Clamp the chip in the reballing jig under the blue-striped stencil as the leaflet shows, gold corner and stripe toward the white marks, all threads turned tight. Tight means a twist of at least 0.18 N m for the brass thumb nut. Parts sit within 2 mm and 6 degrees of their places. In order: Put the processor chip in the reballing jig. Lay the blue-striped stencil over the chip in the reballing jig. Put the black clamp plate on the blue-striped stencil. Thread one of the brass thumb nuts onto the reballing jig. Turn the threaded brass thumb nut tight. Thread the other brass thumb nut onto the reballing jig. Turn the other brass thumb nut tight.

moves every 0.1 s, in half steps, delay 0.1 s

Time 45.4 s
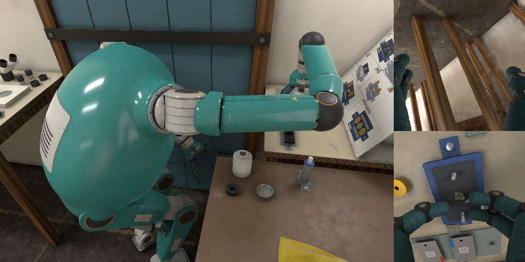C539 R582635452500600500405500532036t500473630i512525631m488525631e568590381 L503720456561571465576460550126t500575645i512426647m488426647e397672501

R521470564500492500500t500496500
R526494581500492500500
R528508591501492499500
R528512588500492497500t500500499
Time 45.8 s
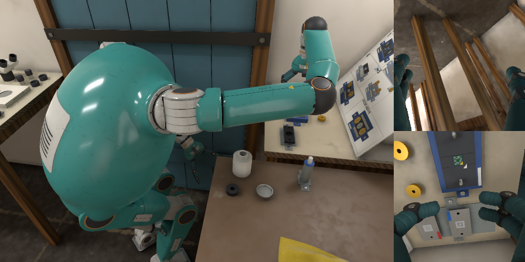C539 R587630466499600500404499527048t500467630i512531631m488532631e567589399 L503720456561571465576460550126t500575645i512426647m488426647e397672501

R525524577500494497500
R519540560500494497500
R512544533
R506540511501498499500
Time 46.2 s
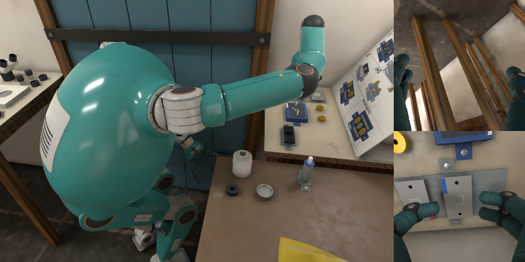C539 R591636481500600499402500522048t500467629i512532631m488532631e563590413 L503720456561571465576460550126t500575645i512426647m488426647e397672501

R503524503
hold
hold
hold
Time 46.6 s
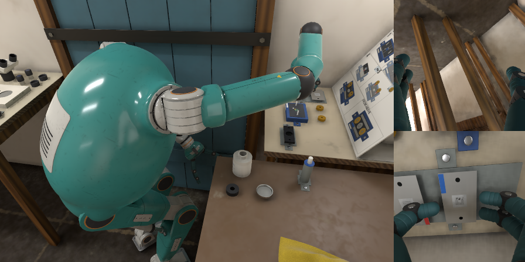C539 R592640482500600500402500521048t500467629i512532631m488532631e563592413 L503720456561571465576460550126t500575645i512426647m488426647e397672501

hold
R499508501500498500500
R500514503500496500500
R500516503
R499514501
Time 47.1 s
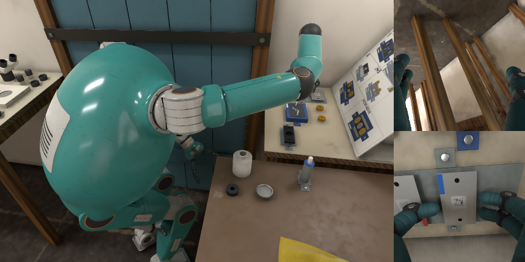C539 R592642482500600500402500520048t500467629i512532631m488532631e563593414 L503720456561571465576460550126t500575645i512426647m488426647e397672501

hold
R500502500
hold
hold
hold
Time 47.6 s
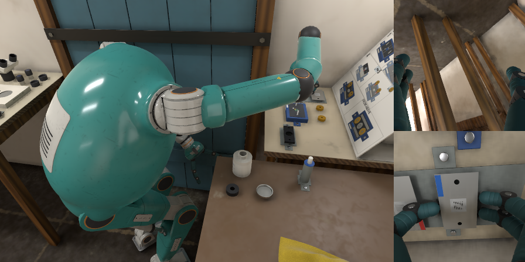C539 R592644482500600500402500520048t500467629i512532631m488532631e563594413 L503720456561571465576460550126t500575645i512426647m488426647e397672501

Rt500504500i500496500m500495500
hold
Rt500504500i500495500m500495500
Rt500502500i500499500m500499500
Rt500503499i500499499m500499499
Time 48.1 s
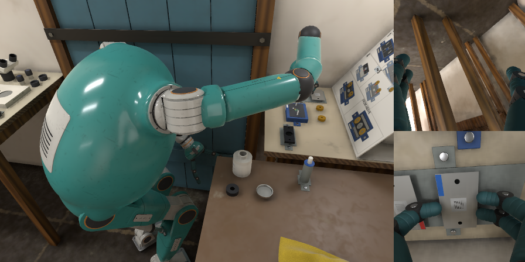C539 R592644482500600500402500520041t500471629i512528631m488528630e563594413 L503720456561571465576460550126t500575645i512426647m488426647e397672501

Rt500504499i500498499m500498499
hold
hold
Ri500498500m500498500
Rt500503499
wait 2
R500492500500488500500
R500480500500474500500
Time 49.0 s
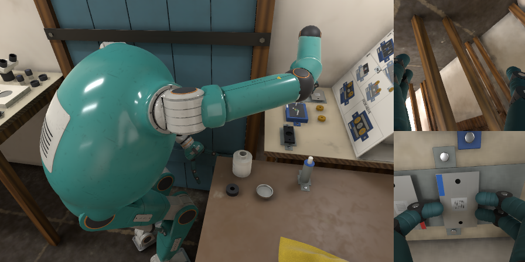C539 R592643482500600500401500516038t500472629i512527630m488527630e563593414 L503720456561571465576460550126t500575645i512426647m488426647e397672501

R500470500500454500500
R499468496499440499500
R497470491500432497500
R496470487500428500500
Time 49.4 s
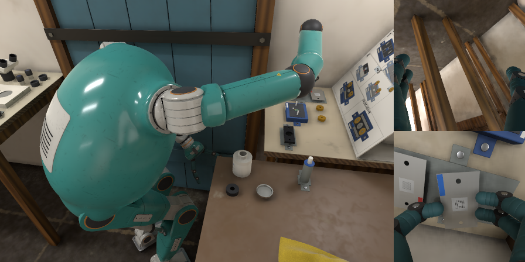C539 R591637482500600500403500476038t500472629i512527631m488527630e563590413 L503720456561571465576460550126t500575645i512426647m488426647e397672501

R494474480500426500500
R492480474500426500500
R490488470500428500500
R490494470500428500500
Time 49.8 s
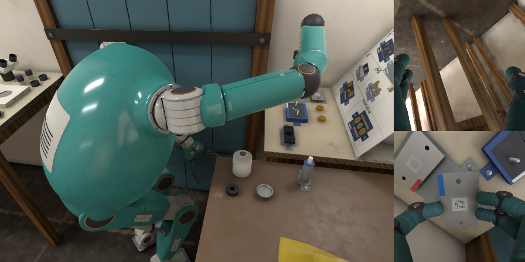C539 R590632476500600500430500429038t500472629i512527631m488527631e565588407 L503720456561571465576460550126t500575645i512426647m488426647e397672501

R492496469500428500500
R490498467500428500500
R490500467500428500500
R490502467500428500500
